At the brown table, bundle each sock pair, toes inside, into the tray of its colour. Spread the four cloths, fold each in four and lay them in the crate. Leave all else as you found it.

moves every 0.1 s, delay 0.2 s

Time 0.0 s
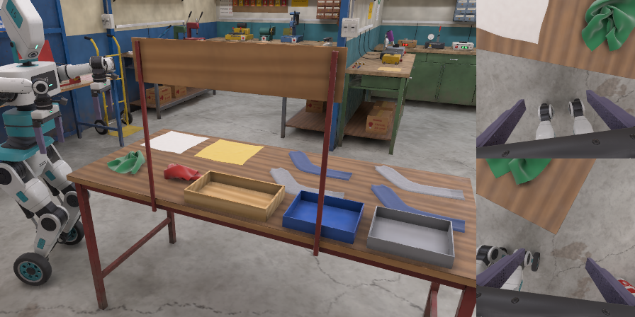C523 R297646635500600500488500401128e230569602 L328636722500600500488500401128e315583795

hold
B500500502
B500500508
B500500516
B500500525
L500500501 B500500532
R501500501 B500500539
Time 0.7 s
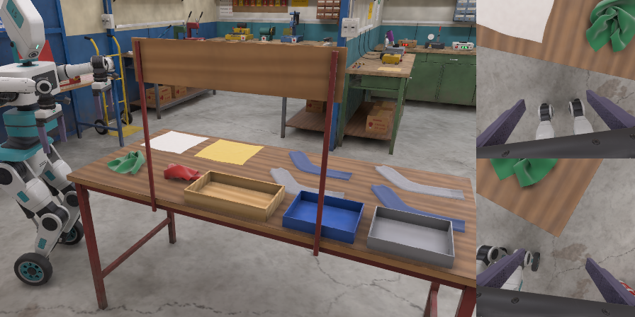C523 R300646638500600500491500400128e234569602 L328636726500600500491500400128e313583797

B500500546
B500500553
B500500559
L500500501 B500500564
B500500569
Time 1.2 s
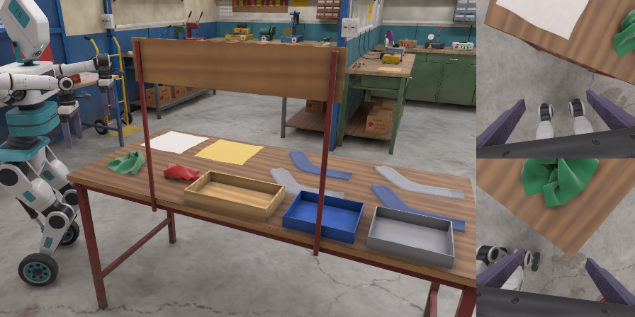C523 R316646654500600500508500400128e255568606 L328636745500600500509500400128e302583812

B500500573
R500500501 B500500576
B500500578
B500500580
B500500581
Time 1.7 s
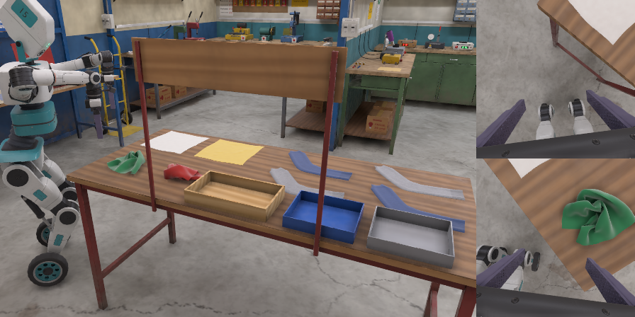C523 R335646684500600500536500407128e289568621 L321636776500600500536500407128e279583832

B500500581
B500500580
B500500578
B500500575
B500500572
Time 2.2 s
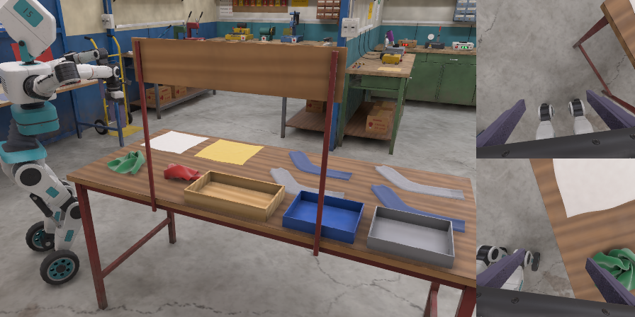C523 R345646723500600500563500422128e321568649 L304636805500600500563500422128e246583846

B500500568
B500500564
B500500559
B500500553
B500500546
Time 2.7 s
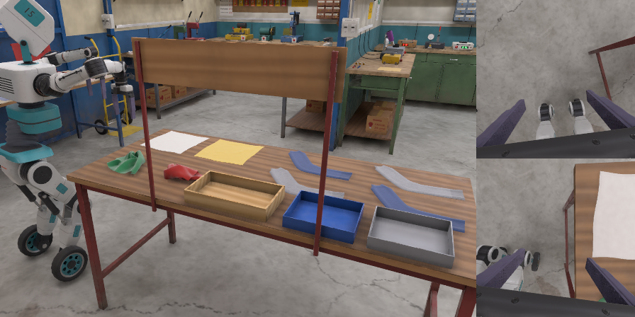C523 R344646757500600500581500442128e341568680 L282636825500600500581500442128e215583849

R501500499 B500500538
L501500499 B500500531
B500500524
B500500516
R500500499 L501500500 B500500508
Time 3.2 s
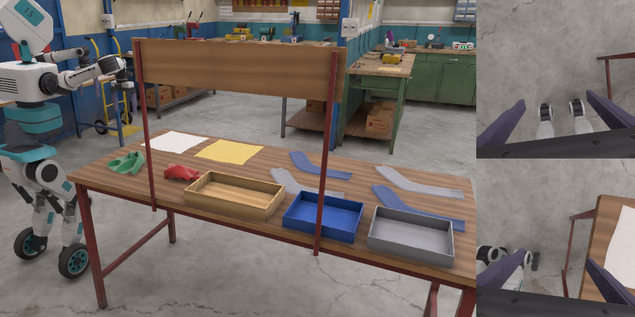C523 R339646776500600500589500455128e348568701 L268636834500600500589500455128e196583847

B502500502
B507500500
B514500500
B521500500
B528500500
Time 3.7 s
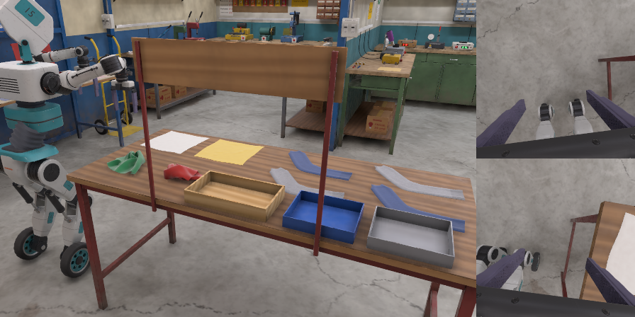C523 R339646779500600500590500457128e350569705 L267635837500600500590500457128e194583847

B534500500
B540500500
B545500499
B550500499
B555500500
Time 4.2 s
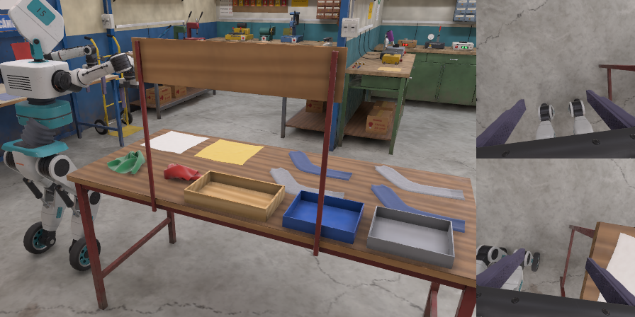C523 R347646796500600500590500457128e357569720 L275636853500600500590500457128e201583862

B559500500
B562500500
B565500499
B568500499
B570500500
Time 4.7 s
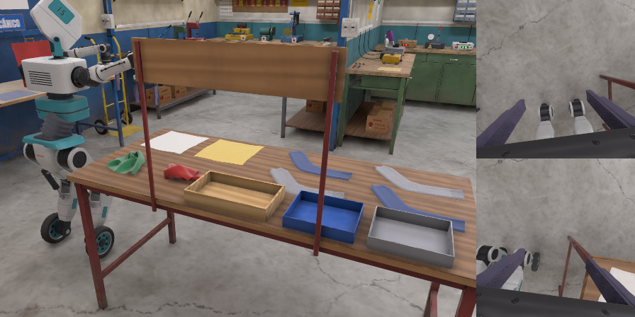C523 R361646825500600500590500456128e370569748 L289636882500600500590500457128e215583890

B571500500
B571500499
B570500499
B569500500
B567500500
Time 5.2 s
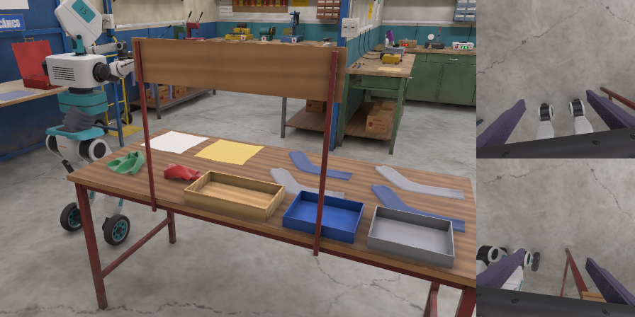C523 R378646860500600500590500456128e387569783 L306636918500600500590500456128e232583925

B565500499
B563500499
B559500500
B554500500
B550500500
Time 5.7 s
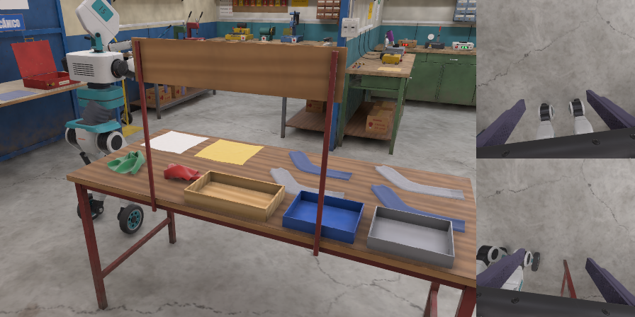C523 R394646893500600500590500456128e403569816 L323636950500600500590500456128e248583959

B545500499
B539500499
B533500500
B527500500
B520500500
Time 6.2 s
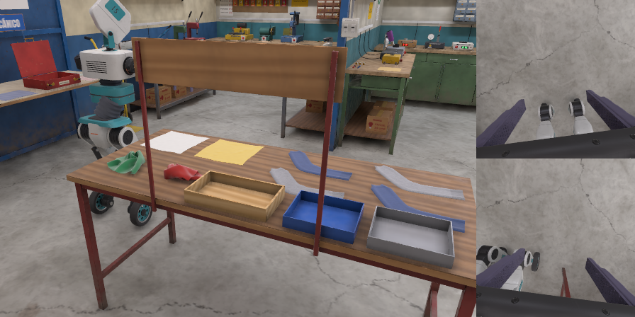C523 R406646916500600500590500456128e415569840 L334636973500600500590500456128e260583983

B513500500
B507500500
B503500498
B505500494
B511500489
